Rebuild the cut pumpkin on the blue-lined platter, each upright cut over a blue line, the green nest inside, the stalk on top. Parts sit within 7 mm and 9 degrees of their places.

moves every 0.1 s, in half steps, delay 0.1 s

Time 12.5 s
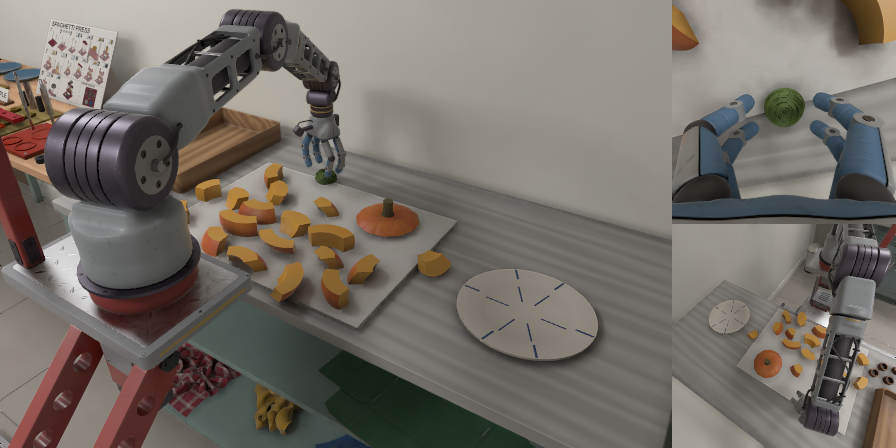C533 R489675597500600500434500575063t518461647i518539647m482539647r482461647e462568517

Rt500505500i500495500m500495500r500505500
Rt500505500i500495500m500495500r500505500
Rt500505500i500495500m500495500r500505500
Rt500505500i500495500m500495500r500505500
Rt500505500i500495500m500495500r500505500
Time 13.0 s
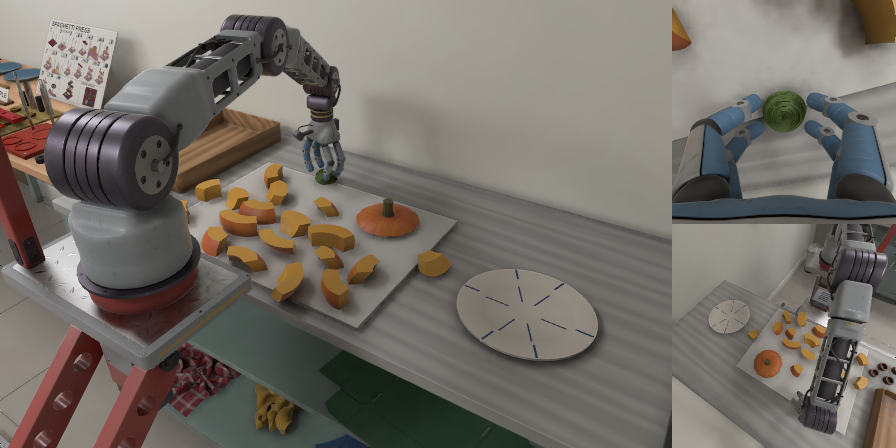C533 R489677597500600500434500575048t518468647i518532647m482532647r482468647e462570518

Rt500505500i500495500m500495500r500505500
Rt500505500i500495500m500495500r500505500
Rt500505500i500495500m500495500r500505500
Rt500505500i500495500m500495500r500505500
Rt500505500i500495500m500495500r500505500
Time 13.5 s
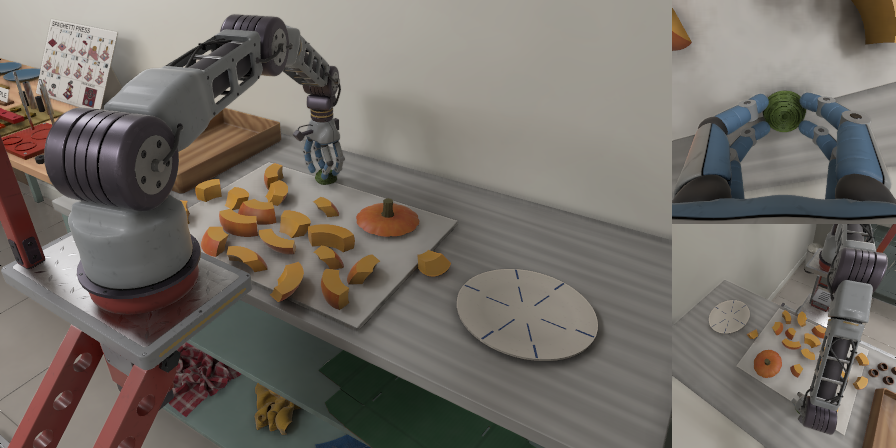C533 R489677597500600500434500575033t518476647i518525647m482525647r482475647e462570518

Rt500497500i500501500m500501500r500499500
R500494502t500492500i500506500m500505500r500495500
R500484502t500489500i500510500m500510499r500490499
R500472500t500489500i500511500m500511500r500489500
R500464498t500489500i500512500m500511500r500489500
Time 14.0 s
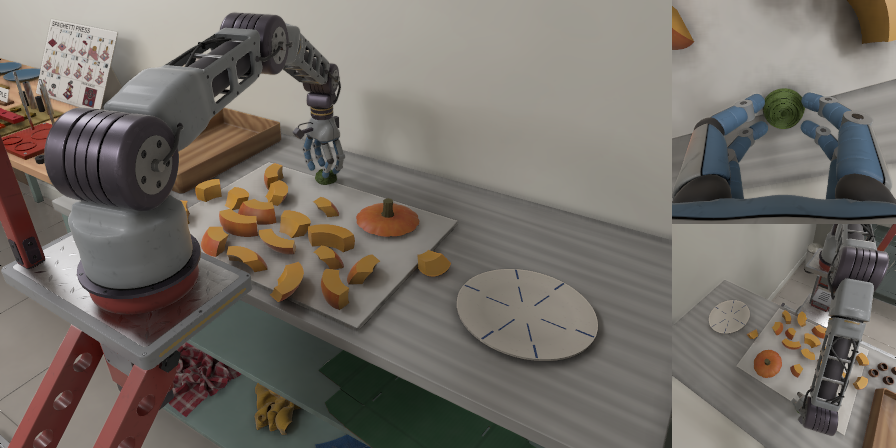C533 R489675598500600500434500575044t518470647i518530647m482530647r482470647e462569517

R500466500t500490500i500511500m500510500r500490500
R500472500t500493500
R500486500
hold
hold
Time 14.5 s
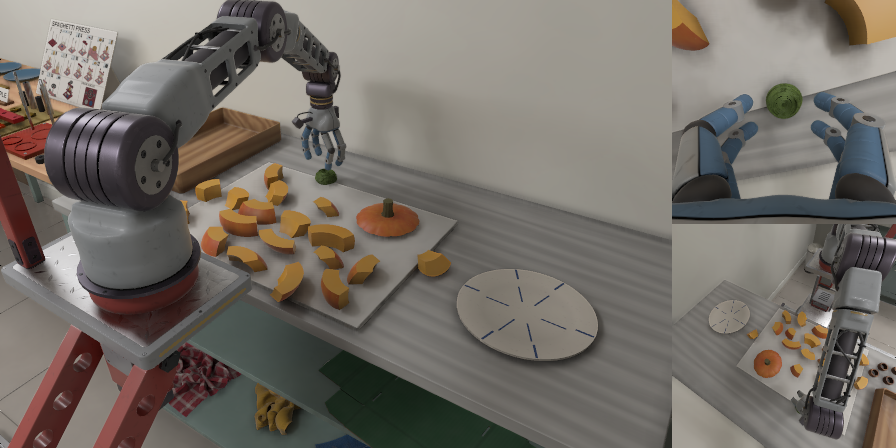C533 R489668597500600500434500575068t518458647i518542647m482542646r482458647e462563517

hold
R498482498t500499500i500502500m500502500r500498500
R498462492
R495430486t500495500i500505500m500505500r500495500
R493410478t500498500i500502500m500501500r500499500
R489396470t500496500i500504500m500504500r500496500
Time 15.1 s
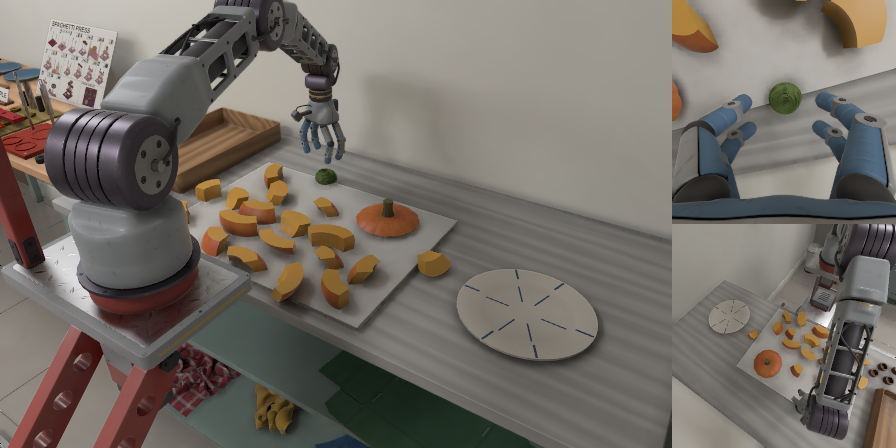C533 R489661596500600500434500575072t518456647i518544647m482544647r482456647e462556515

R487402464t500494500i500506500m500506500r500494500
R489428466t500491500i500509500m500510500r500490500
R491454472t500490500i500510500m500510500r500490500
R495482484t500494500
R498492494
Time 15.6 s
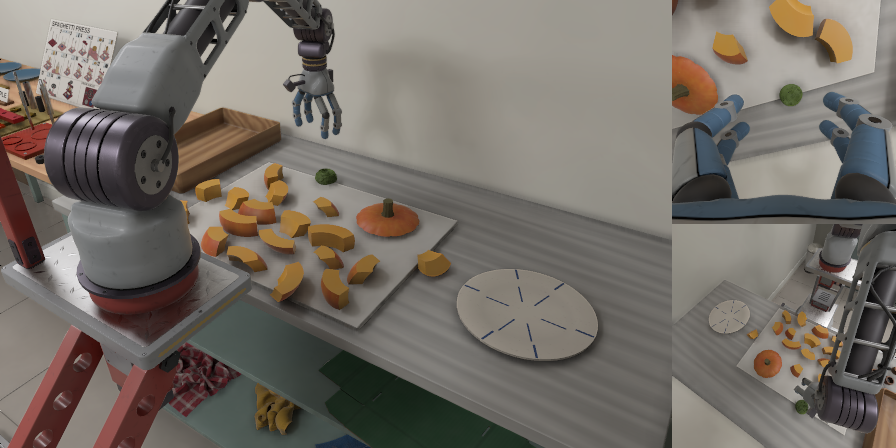C533 R486640588500600501434500575092t518446647i518554647m482554647r482446647e459534508

hold
hold
R504508510
R507520518t500504500i500499500m500498500r500502500
R511542528i500496500m500496500r500504500
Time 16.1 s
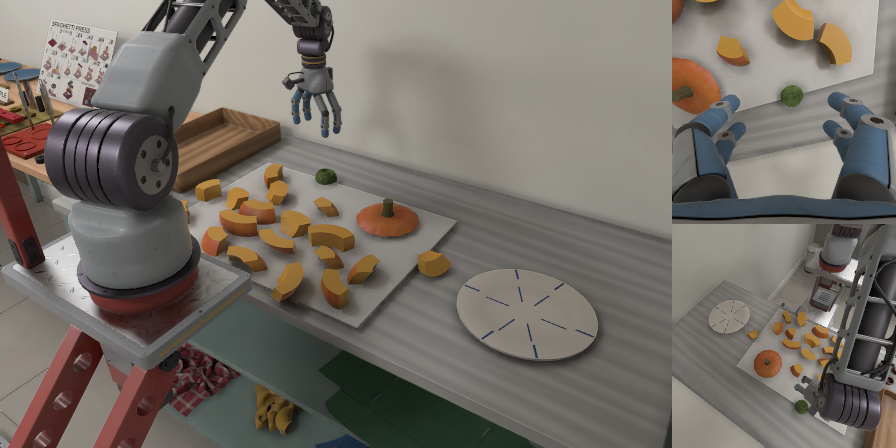C533 R486639588500600500434500575098t518443647i518557647m482557647r482443647e459534508

R513562532t500505500i500494500m500494500r500506500
R513584532i500492500m500495500r500505500
R511592528t500504500i500495500m500494500r500506500
R509590522t500506500i500496500m500495500r500505500
R507582518t500508500i500495500m500495500r500505500
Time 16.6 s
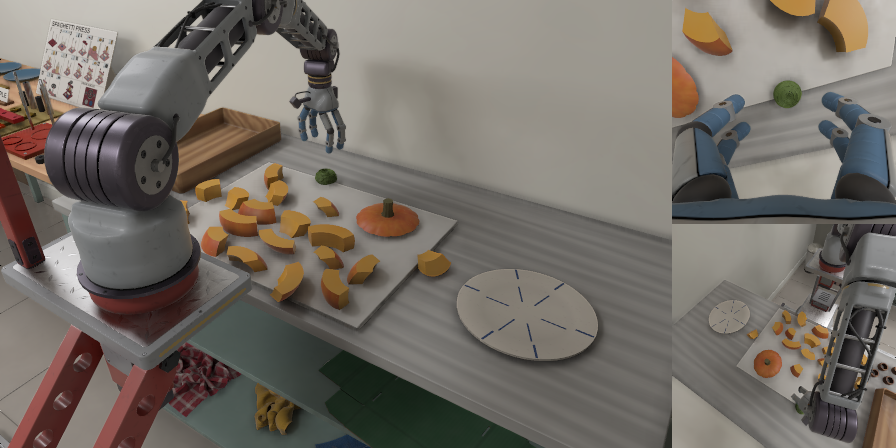C533 R489656595500600500434500575085t518449647i518550647m482550647r482449647e462553514

R504562512m500495500r500505500
R502542506t500500499i500495500m500495500r500505500
R502520502t500499500
Rt500501500
Rt500501500i500497500m500497500r500503500
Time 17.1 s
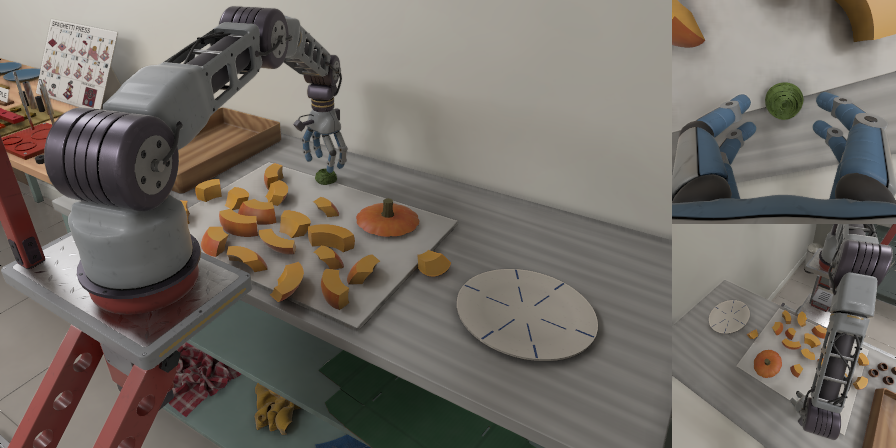C533 R490671598500600500434500575073t518455646i518544647m482543647r482457647e463567517

Rt500506499i500491499m500491499r500509499
Rt500501500i500499500m500499500r500501500
R500510502i500502500m500503500r500498500
R500522502
R500534502r500497500
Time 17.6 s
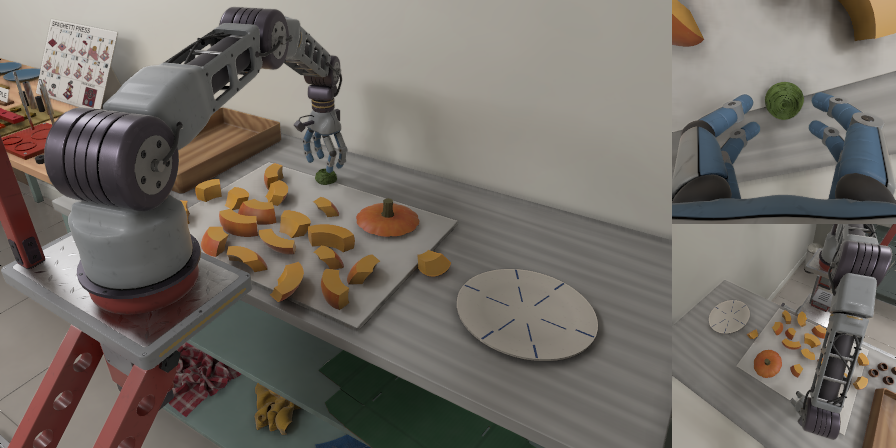C533 R490671598500600500434500575067t518458646i518540647m482540646r482460646e463567517

R500538500t500502500i500498500m500498500r500502500
R500536500t500505500i500495500m500495500r500505500
R500530500t500505500
Rt500505500i500495500m500495500r500505500
R500506500t500505500i500495500m500495500r500505500
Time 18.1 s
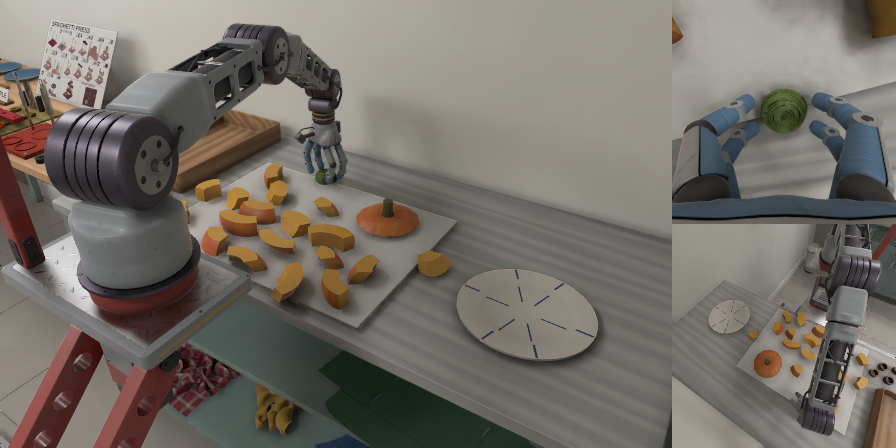C533 R490680598500600500434500575061t518461647i518538647m482539646r482462646e463575518

Rt500505500i500495500m500495500r500505500
Rt500505500i500495500m500495500r500505500
Rt500505500i500495500m500495500r500505500
Rt500505500i500495500m500495500r500505500
Rt500505500i500495500m500495500r500505500
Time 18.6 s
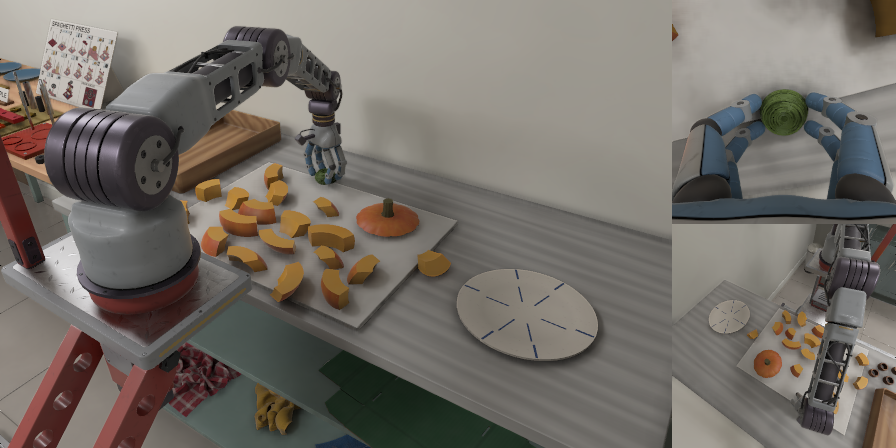C533 R490680598500600500434500575047t518469647i518532647m482532646r482468646e463576518

Rt500501500i500499500m500501500r500499500
Rt500503499i500495499m500495499r500505499
Rt500507498i500489497m500489497r500511497
R500498500t500510497i500486496m500485496r500515496
R500484500m500486497
R502468500r500513497
R504458496
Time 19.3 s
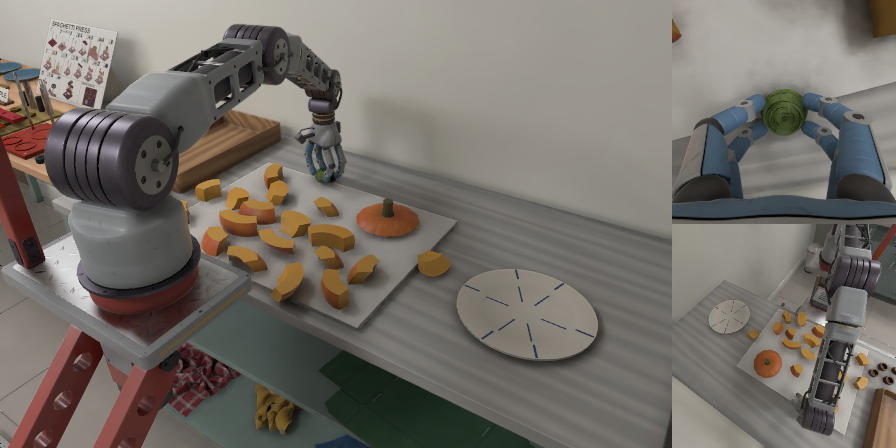C533 R490678598500600500434500575039t518473646i518527646m482529646r482471646e463575518

R510458488500502500500
R525458465498504500500
R542456442498508500500
R557458424500510500500
R565466414500512500500
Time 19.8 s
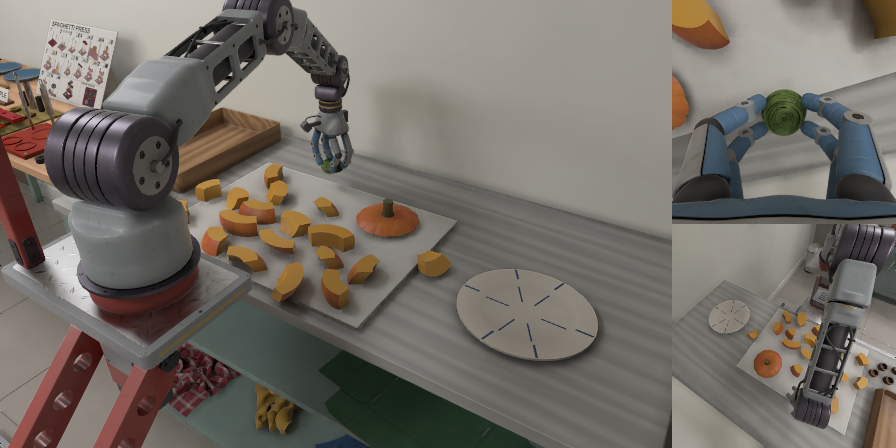C533 R496668590500600500437500578037t518473646i518527646m482528646r482472646e466560515

R569474407500512500500
R567480407498512500500
R569482407498512500500
R569486407500512500500
R571488405500512500500
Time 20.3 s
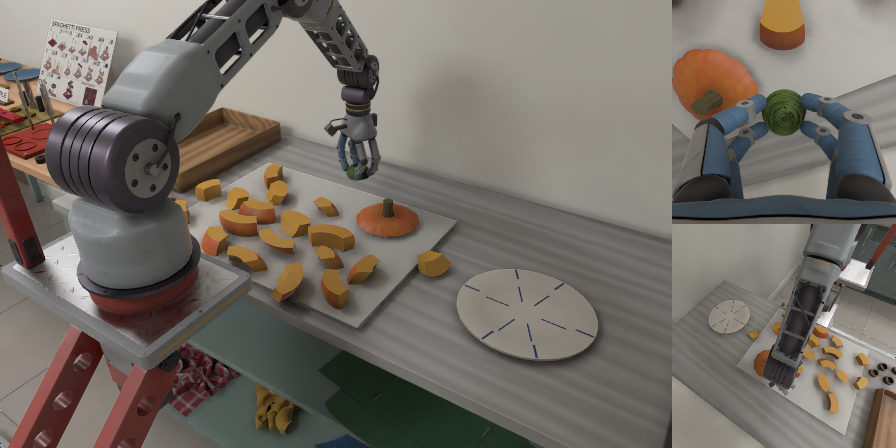C533 R514662567500600500446500584037t518474646i518526646m482528646r482472646e476541504

R569492405498512500500
R569494407498512500500
R569494405500512500500
R571496405500512500500
R571498405498512500500
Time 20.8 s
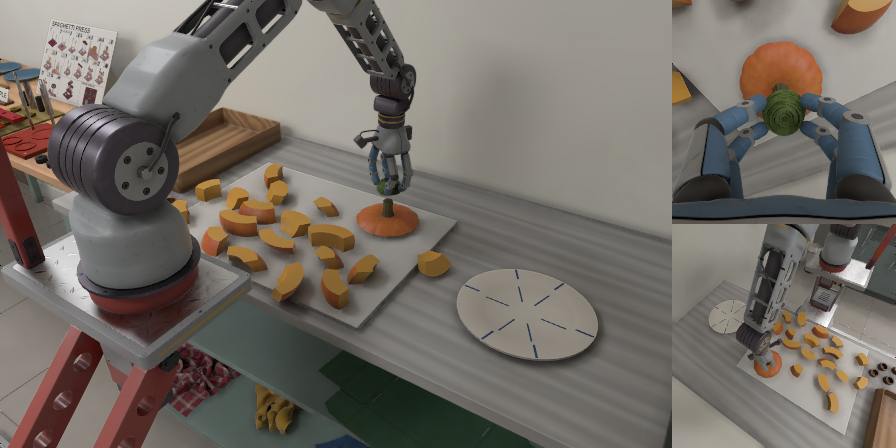C533 R532660542500600500455499589036t518474646i518526646m482527646r482473646e488531491

R569500407498512500500
R569500407500512500500
R571500405500512498500t500506499
R571502405500512498500
R569506405498512500500
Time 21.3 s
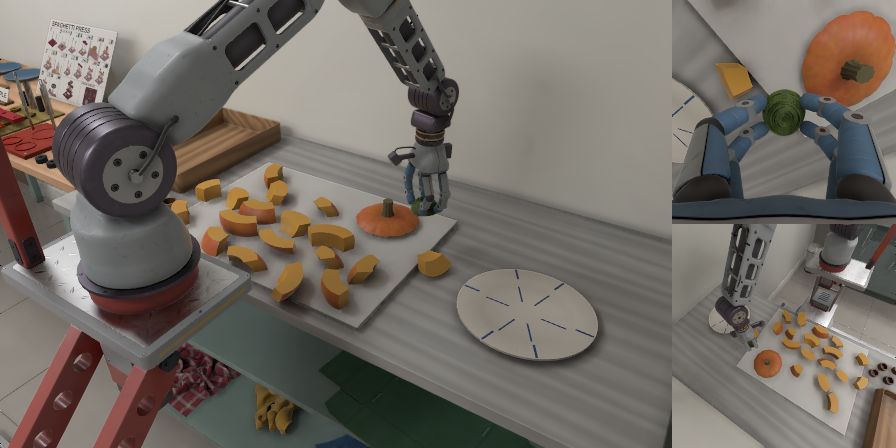C533 R550660519500600500465500594036t518474646i518526646m482527646r482473646e499528478

R569506407498512500500
R571508407500512500500i500490498
R569508405500512500500
R569512405500512500500
R569512407498512498500
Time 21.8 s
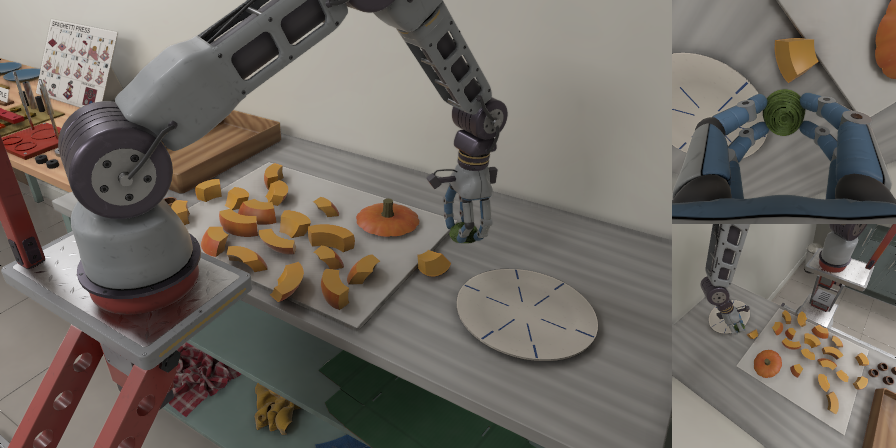C533 R568662494499600500475500597035t518474646i518526646m482527646r482473646e510530464

R571516407498512498500
R569520409500512498500
R565528412500512500500
R557530422500510500500
R542532444500508500500
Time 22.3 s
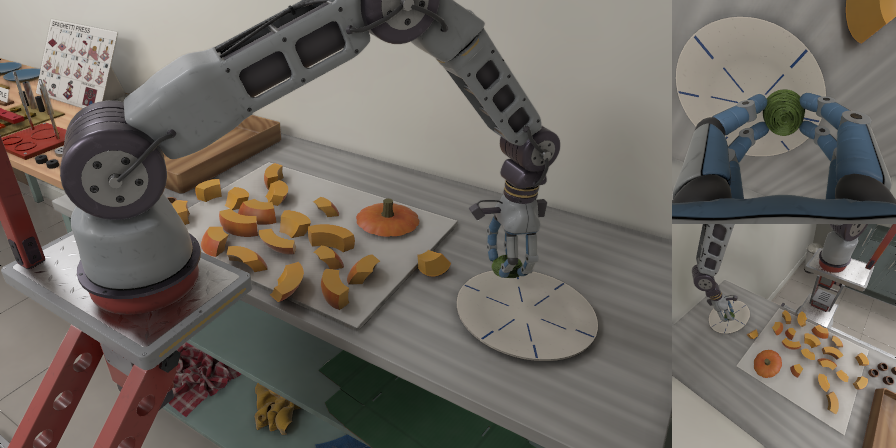C533 R585667471500600500485500599035t518474646i518525646m482527646r482473646e520537450

R525530467
R510520488
hold
hold
hold
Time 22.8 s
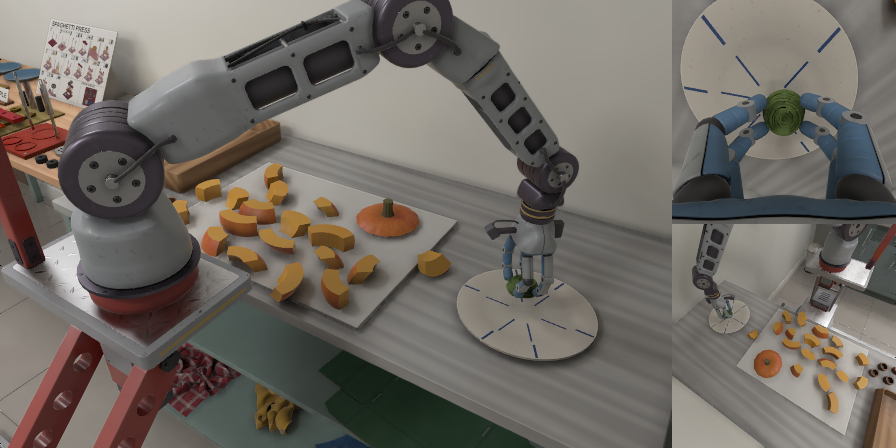C533 R590672465500600500488500599035t518474646i518525646m482527646r482473646e524544446

hold
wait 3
R504498492500502500500
R507498482
R509500476
R509500478
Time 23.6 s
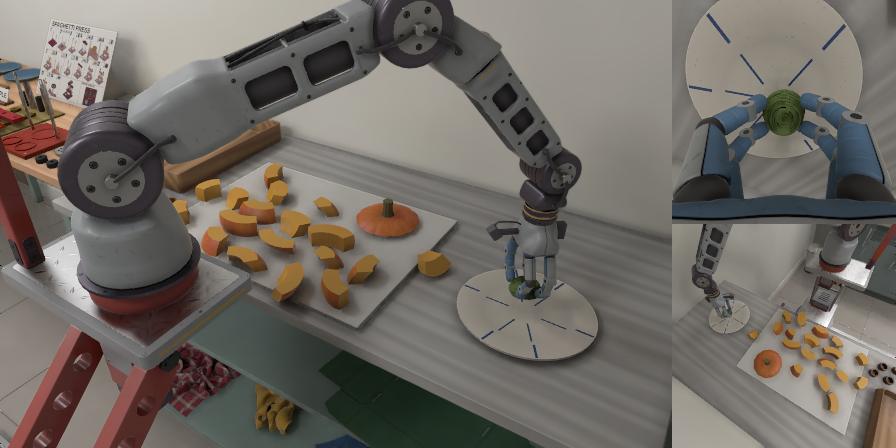C533 R591672463500600500489500599035t518474646i518525646m482527646r482473646e525543445

R505500486
hold
R500500500
hold
R500502500
R500514498
R500526498
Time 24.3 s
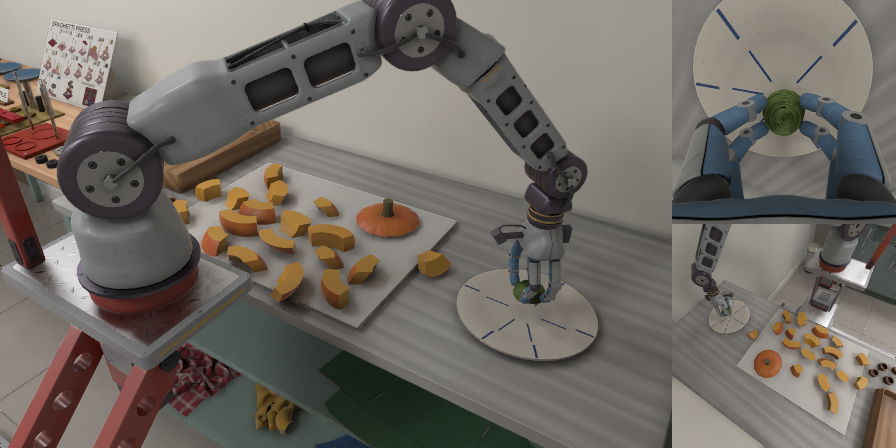C533 R592672461500600500489500599035t518474646i518525646m482526646r482473646e525544443

R500534498
R500536500
R502530500
R500520500
R500510500
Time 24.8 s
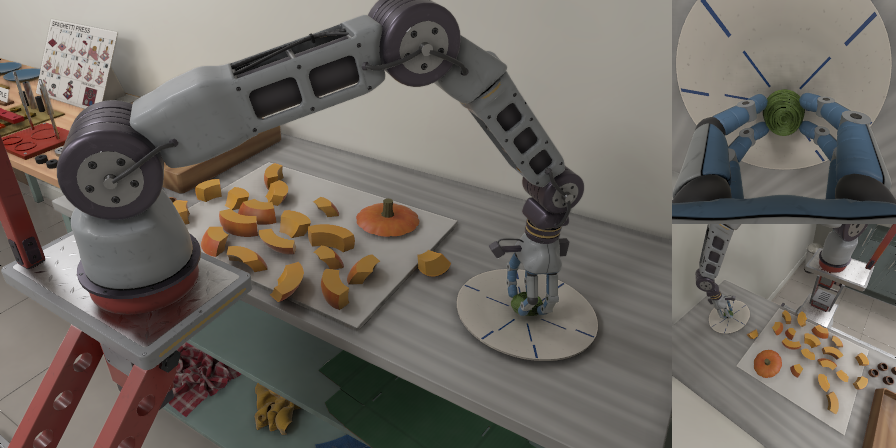C533 R592680460500600500489500599035t518475646i518525646m482526646r482473646e527550443

Rt500504499i500493498m500493498r500509498
Rt500501500i500498500m500498500r500503500
Rt500499500i500501500m500501500r500499500
hold
Rt500499500i500501500m500501500r500499500
Rt500499500
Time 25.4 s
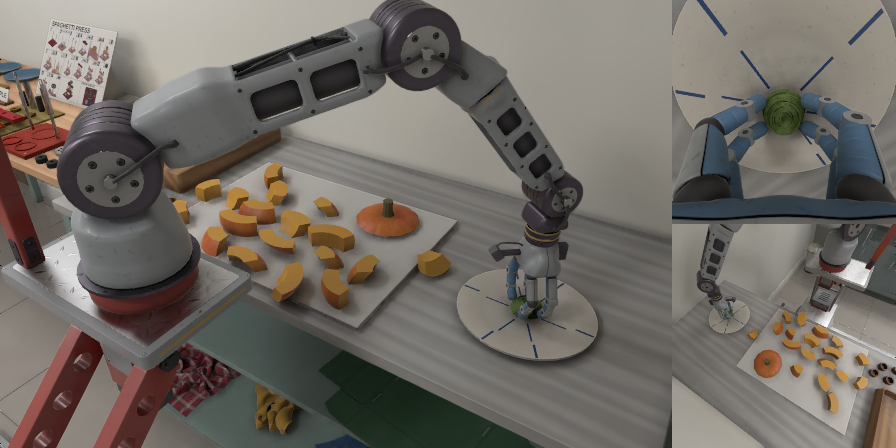C533 R592681460500600500489500599038t518473646i518527646m482528646r482472646e527551443

Rt500497500i500503500m500503500r500497500
Rt500494500i500507500m500506500r500494500
Rt500494500r500494500
Ri500505500r500497500
hold
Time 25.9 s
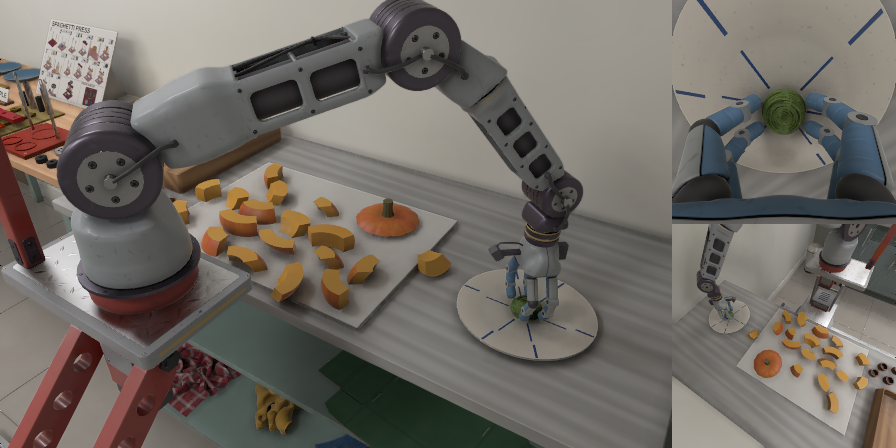C533 R592681460500600500489500599051t518466646i518533646m482534646r482466646e527551443

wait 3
R500484500r500499500
R498468500
R496458502
R488462508t500498500i500502500m500502500r500498500
R469460523500504500500
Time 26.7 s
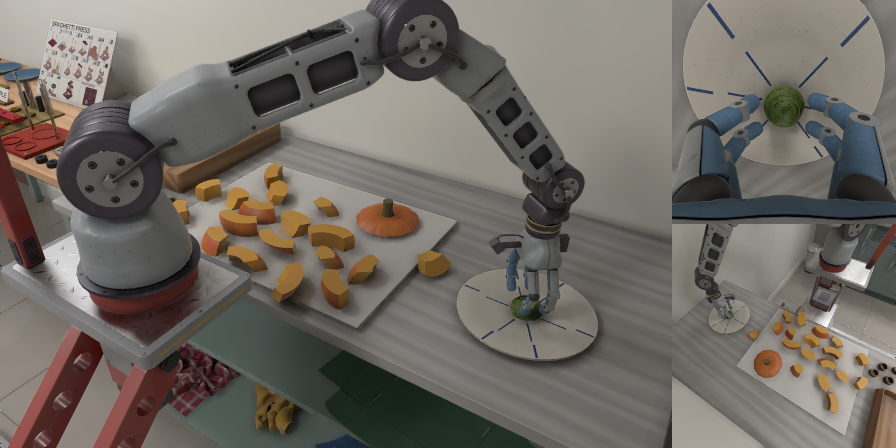C533 R592676460500600500489500599053t518466646i518534646m482534646r482465646e526546443

R447460538500508500500
R428464553500512500500t500498500i500502500m500502500r500499500
R414470561500516500500
R406476566500518500500
R406480566500516502500
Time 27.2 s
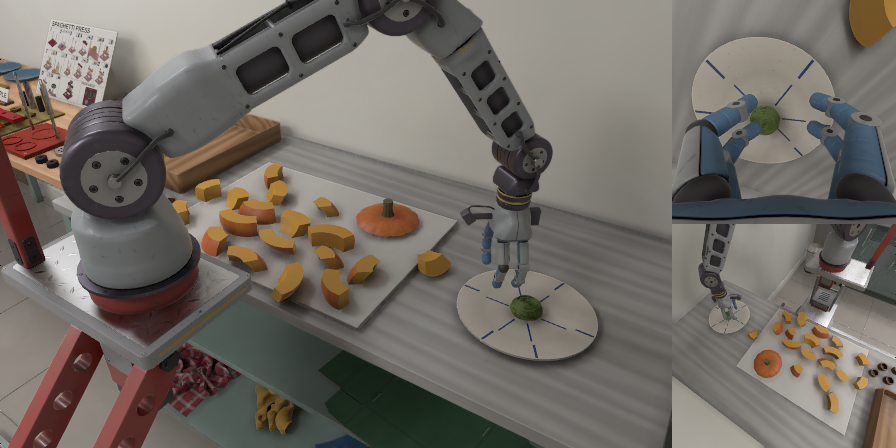C533 R577666471501600500497500600058t518463646i518537646m482536646r482464646e518532449

R406486568500516502500
R406488568500516502500
R406490568500518500500
R406492566500518500500
R404494568500516500500
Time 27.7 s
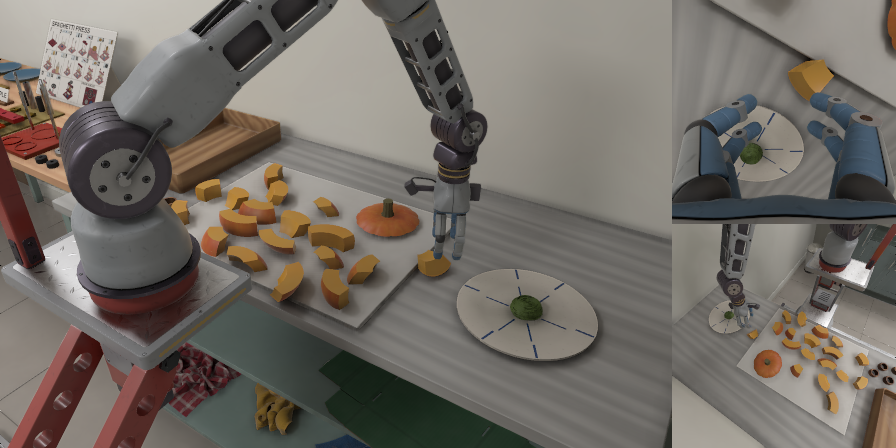C533 R553662488501600500512500599058t518463646i518537646m482537646r482464646e506522461

R406494568500516502500
R406496568500516502500
R406498568500516502500
R404500568500516500500
R404500568500518500500
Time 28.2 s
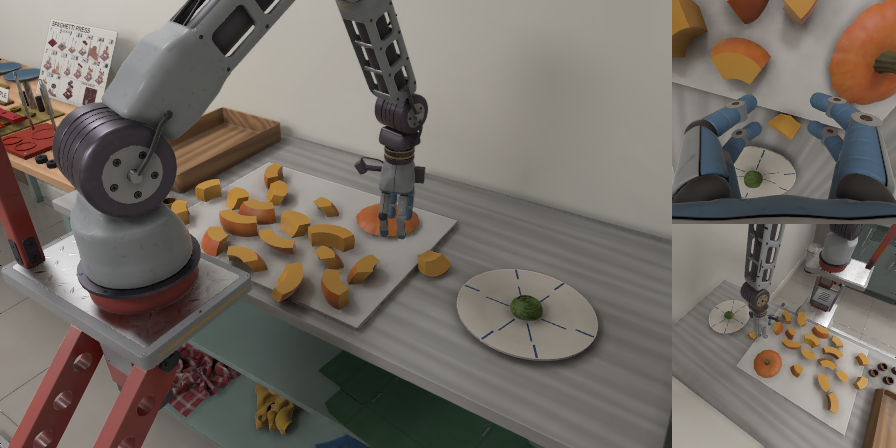C533 R529661505500600500526500596059t518463646i518537646m482537646r482464646e493516473

R404500568502518500500
R406502568502516502500
R406502566500516502500
R406504568500516500500
R404504568500518500500
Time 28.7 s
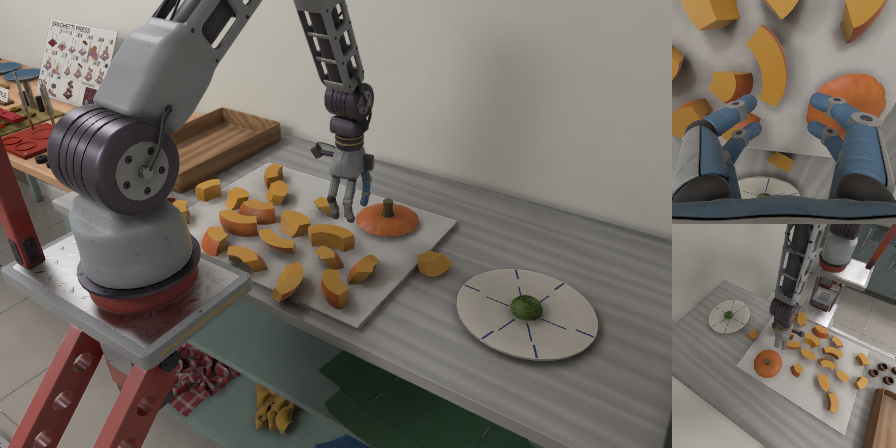C533 R507661520500600500539500592059t518463646i518537646m482537646r482464646e478515485

R404506568500516500500
R406506568500516502500
R406506568502516502500
R406508568502518500500
R404508568500518500500
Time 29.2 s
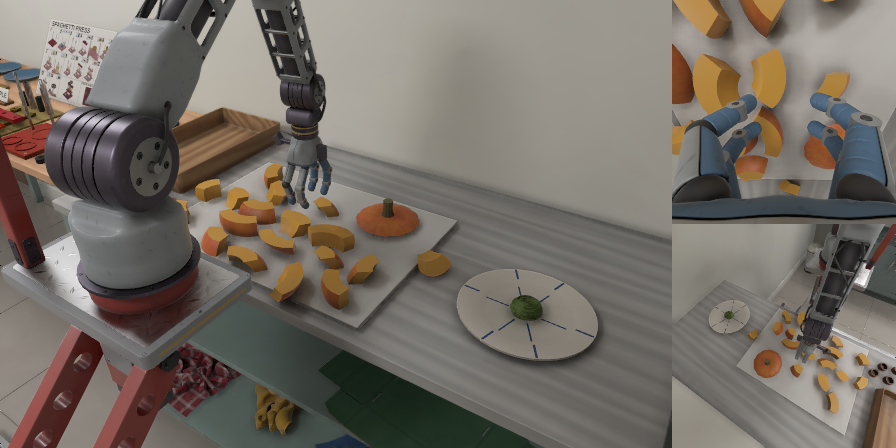C533 R480663539500600500554500584059t518463646i518537646m482537646r482464646e462517496

R406510568500516500500
R406512568500516502500
R406514568502516500500
R406516566502516500500
R410516563502516500500
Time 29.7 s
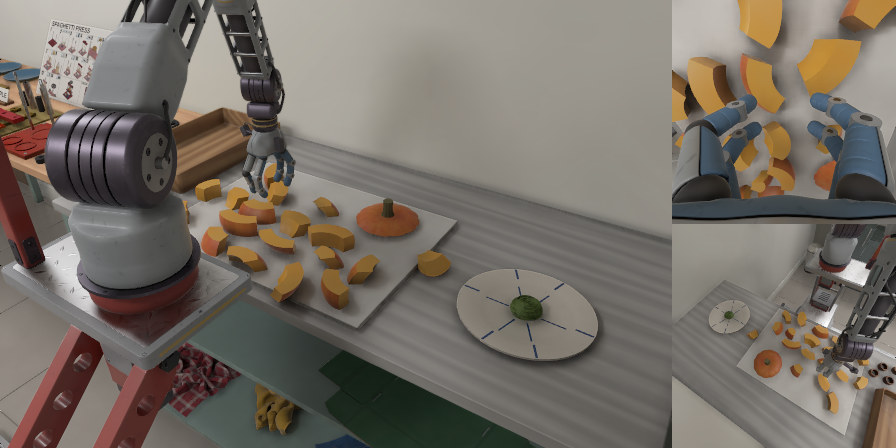C533 R456666556500600499566500575059t518463646i518537646m482537646r482464646e446523506

R418518559500516502500
R438516546500512502500
R457512530
R481506515500502500500
hold
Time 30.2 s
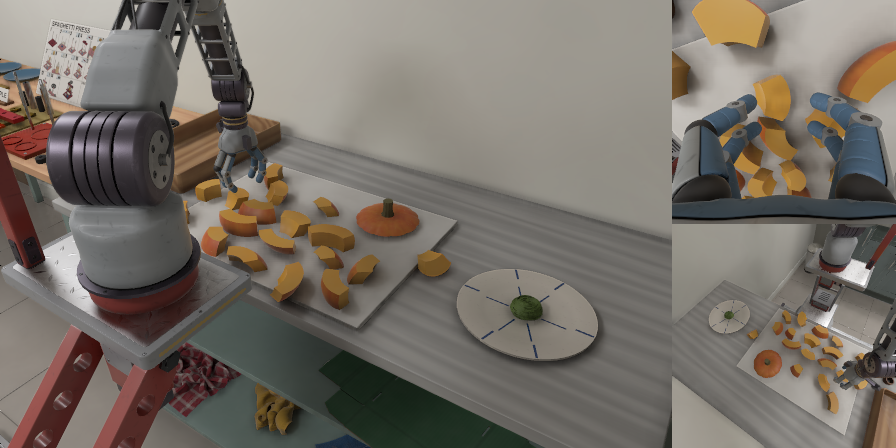C533 R437670569500600499574500567059t518463646i518537646m482537646r482464646e434532512

R500500500
hold
R500502498
R500510496
R498520494
R494530492
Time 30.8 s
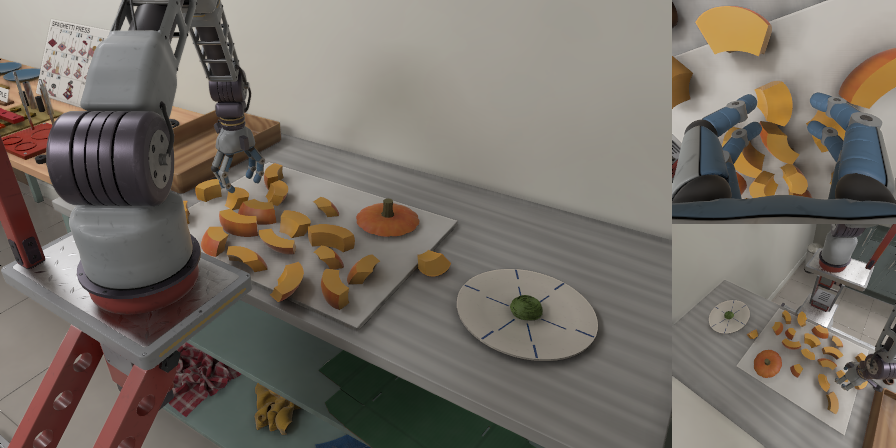C533 R436671570500600500574500567059t518463646i518537646m482537646r482464646e433532512

R492534490t500501500i500498500m500499500r500502500
R494532492t500505500i500495500m500495500r500505500
R496526494
R496516498t500505500i500495500m500495500r500505500
Rt500504500i500495500m500496500r500505500
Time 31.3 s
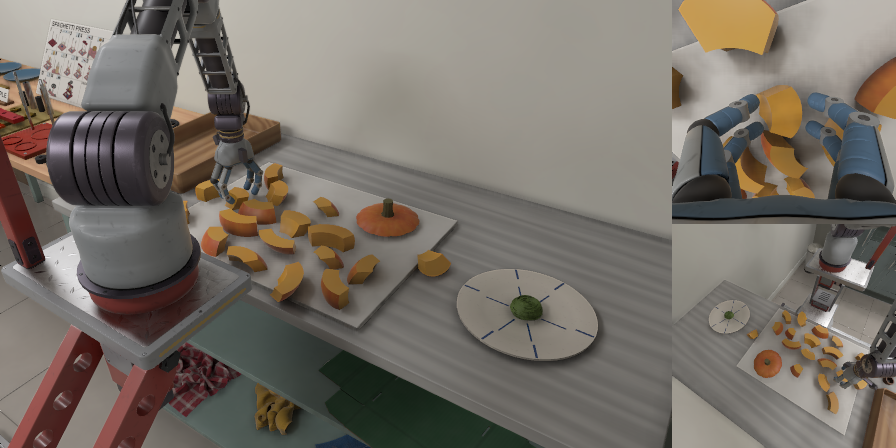C533 R435678568500600499574500567051t518466646i518534646m482534646r482467646e433537514

R500500500502500500500t500504500i500495500m500496500r500505500
Rt500504500i500495500m500496500r500505500
Rt500504500i500495500m500496500r500505500
Rt500504500i500495500m500496500r500505500
Rt500499500i500501500m500496500r500501500
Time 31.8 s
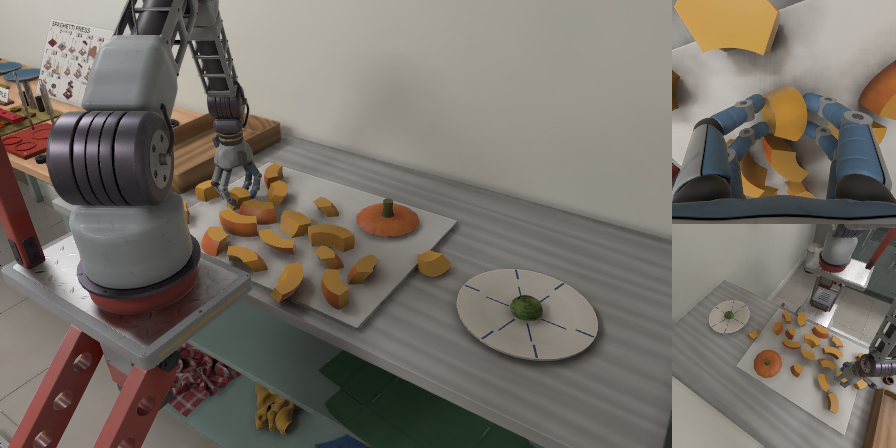C533 R434679567500600500574500567039t518472646i518527647m482528646r482474646e432537514

Rt500502500i500495499r500504499
Rt500508498i500487496m500489497r500512496
Rt500514496i500480494m500482495r500519494
R500496500t500514495i500480493m500482494r500520493
R500484500t500513496i500482494
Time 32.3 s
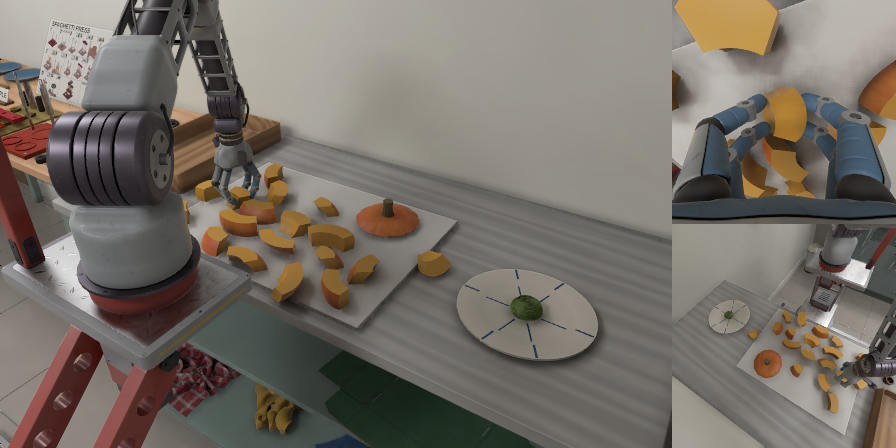C533 R434679567500600500574500567034t518474646i518524646m482525646r482475646e432537514

R502468500
R508450496i500483495
R522438489t500513496
R547438472500498500500
R573446459498496500500
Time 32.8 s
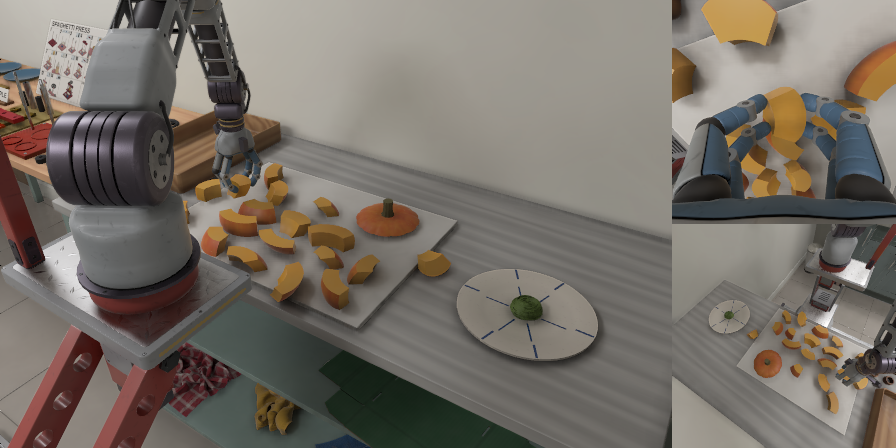C533 R437668566500600501574499567034t518474646i518524646m482524645r482476646e433530511

R590458449498494500500
R596468446500494500500
R598476444500494500500
R600480446500496500500
R600484446498496500500
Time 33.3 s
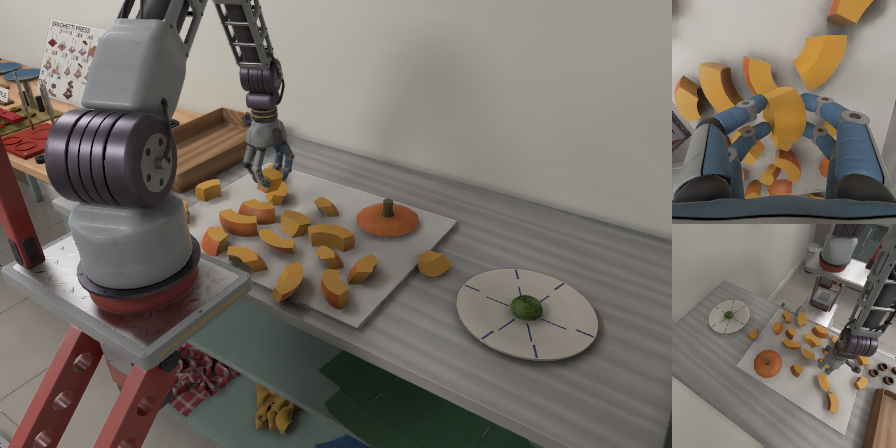C533 R461659553500600500571500571034t518474646i518524646m482524645r482476646e447518502

R600486444500494500500
R600490444500494500500
R602490444500494498500
R600492444
R600494442498496500500
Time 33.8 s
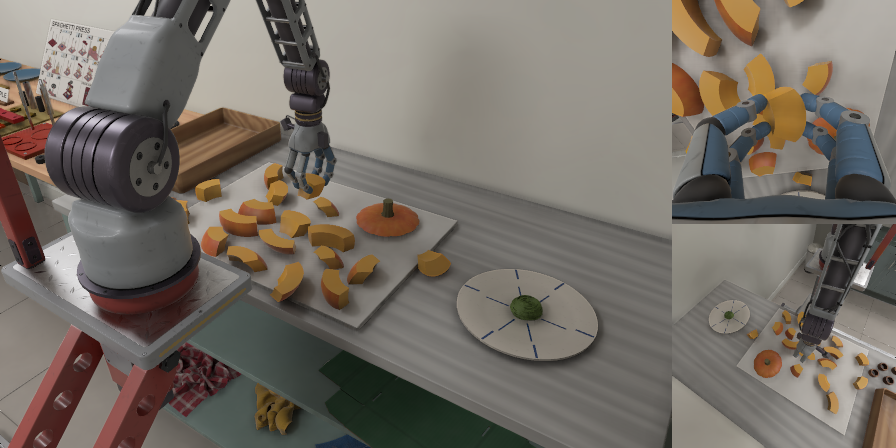C533 R487656539500600500567500574034t518474646i518524646m482524645r482476646e463514493

R600496444498494500500
R602498444500494500500
R600498444500494498500
R602500444
R600500444500496500500
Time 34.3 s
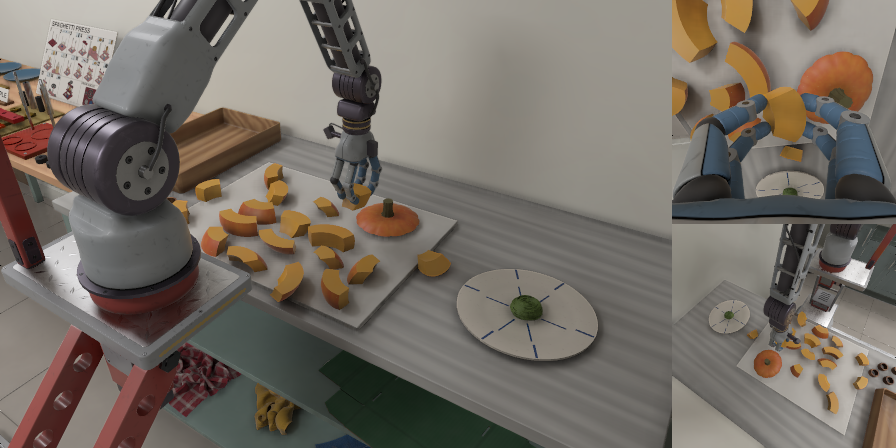C533 R510655526500600500564500577034t518474646i518524646m482524645r482476646e478513483

R602502442500494500500
R600502444
R600504444500494498500
R602504444500494498500
R602506444500494500500
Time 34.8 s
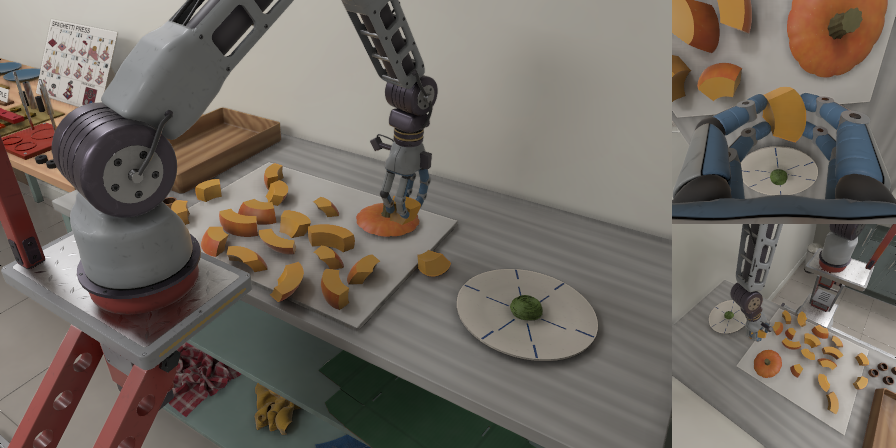C533 R539656510500600500560500580034t518474646i518524646m482524645r482476646e493517474

R600508444498496500500
R600510444498496500500
R600510444500494498500
R600512444
R600514444500496500500
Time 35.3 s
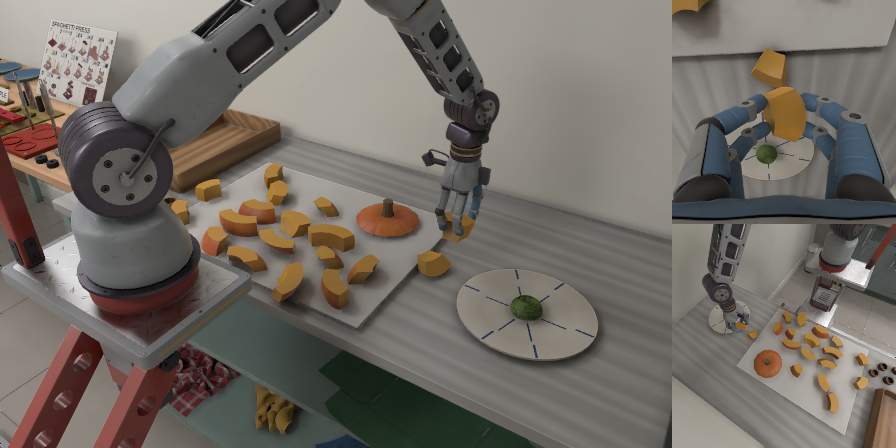C533 R565658496500600500556500583034t518474646i518524646m482524645r482476646e507526464

R600516444500494500500
R600520444500494498500
R596526446500494498500
R592532451
R582536455500496498500
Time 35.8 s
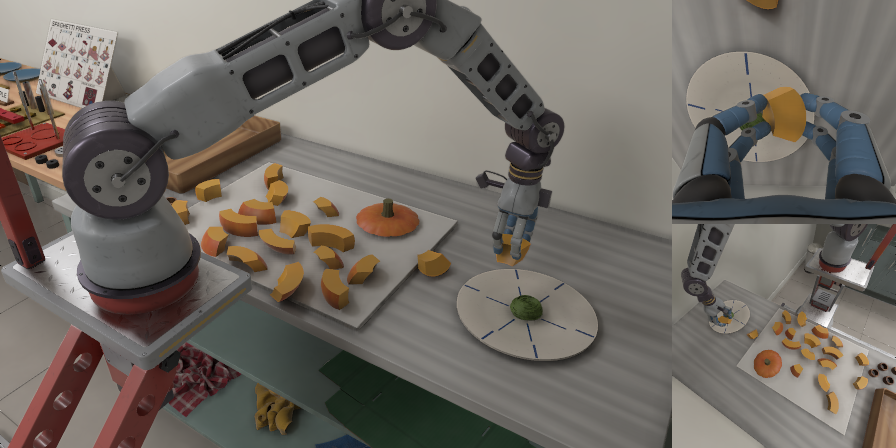C533 R590663482500600500552500585034t518474646i518524646m482524645r482476646e520540455

R557538468
R531534483
R512520494500498500500
hold
Ri500484496m500485496
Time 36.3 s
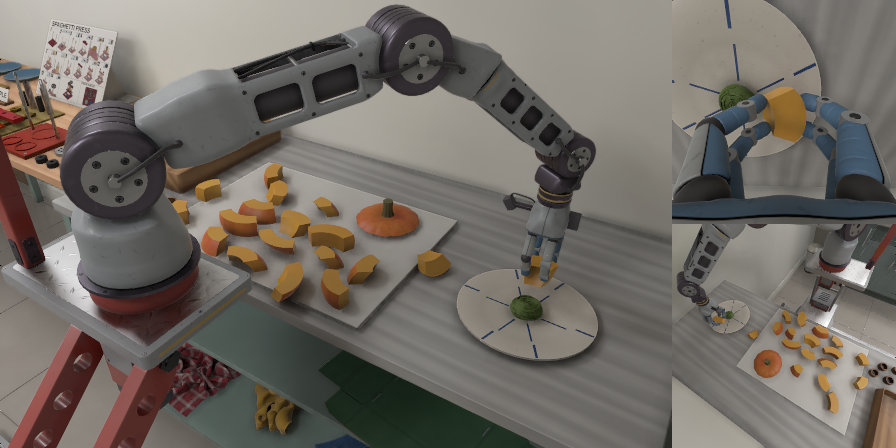C533 R601671476500600500550500586034t518474646i518524646m482524645r482476646e526555451

R500500502
hold
hold
R500508500496502502500
R502516502492502504500
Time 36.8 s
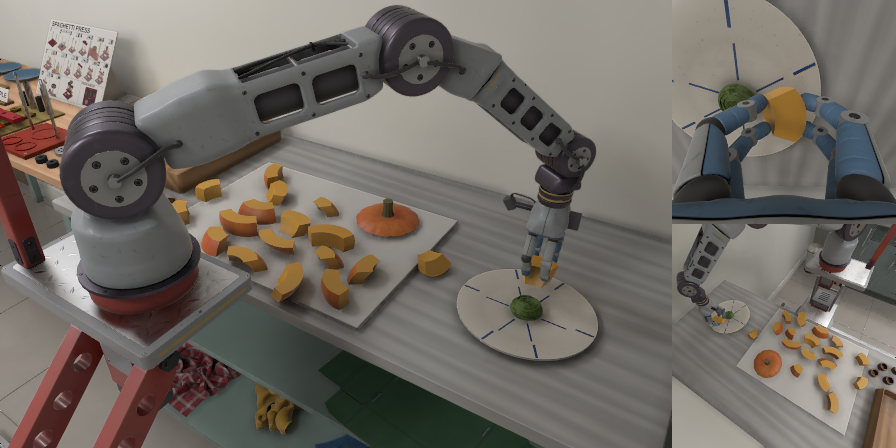C533 R601671476500600500551500586034t518475646i518524646m482524646r482476646e526555451

R502526502
R502528500
R500530500
R500528502
R500522500
